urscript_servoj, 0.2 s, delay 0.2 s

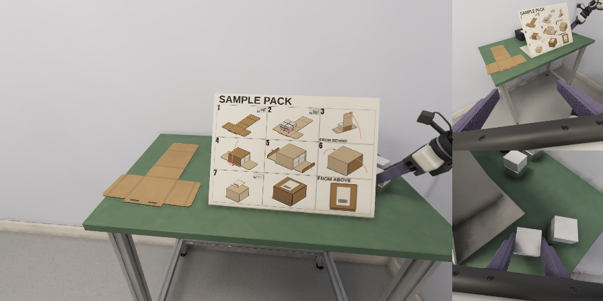R joints 24 92 -27 72 -67 59 -39, 488 -632 32, 56 14 -82, 24 -97 0, 50. L joints 3 64 44 133 -64 84 -5, 352 244 222, 49 -70 -52, -79 -61 6, 128. Torso joints 220. Base. Head -20 29. Camera 155 -31 415, 82 -30 -49, -35 -94 0
servoj([0.4273, 1.6007, -0.4686, 1.2549, -1.1619, 1.0349, -0.6789]) # right
rq_move(156) # right
servoj([0.0567, 1.1102, 0.7647, 2.3296, -1.1236, 1.4706, -0.0921]) # left
rq_move(0) # left
set_torso([0.220])
set_base([0.000, 0.000, 0.0000])
set_head([-0.3523, 0.5098])

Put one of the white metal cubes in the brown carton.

servoj([0.4954, 1.5824, -0.3719, 1.2465, -1.2558, 1.1784, -0.6212]) # right
rq_move(170) # right
servoj([0.0565, 1.1093, 0.7656, 2.3296, -1.1235, 1.4715, -0.0924]) # left
